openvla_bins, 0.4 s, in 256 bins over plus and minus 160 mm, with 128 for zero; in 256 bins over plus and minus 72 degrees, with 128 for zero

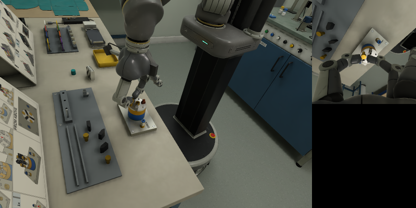R -75 -14 629, -15 73 66, 50 -52 69, 13, tips 0 -19 158, 30 125 157, 0 17 160, -30 122 160. Base. Camera 1357, 16 -73 -66

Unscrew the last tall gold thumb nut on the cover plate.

128 128 128 130 120 121 9 128 132 128 128 128 128 128 124 128 128 127 129 128 128 128
